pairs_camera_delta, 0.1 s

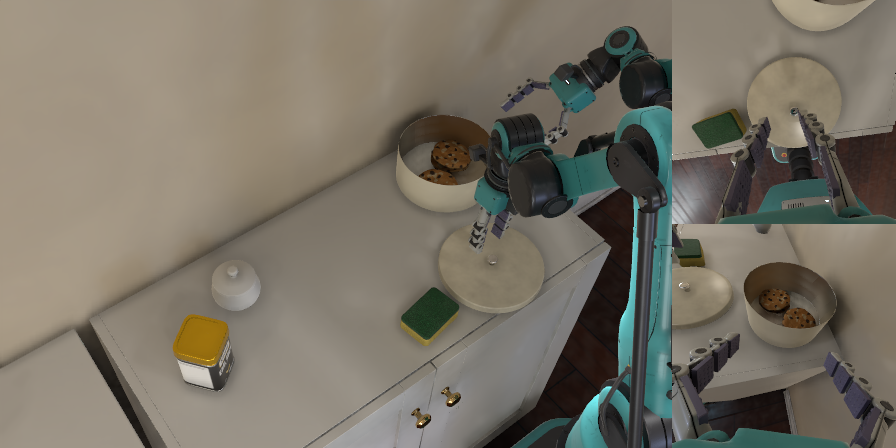R 363 -192 1570, -74 56 37, -27 -76 59, 116. L 274 21 1396, -2 60 80, 78 -49 39, 44. Camera 2045, 0 -61 -79

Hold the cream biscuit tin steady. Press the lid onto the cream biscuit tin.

R: position x=+1 y=-1 z=+2 rotation rx=+0.3 ry=+0.2 rz=+0.0 | L: position x=+22 y=+3 z=+9 rotation rx=-0.5 ry=+2.4 rz=+1.5
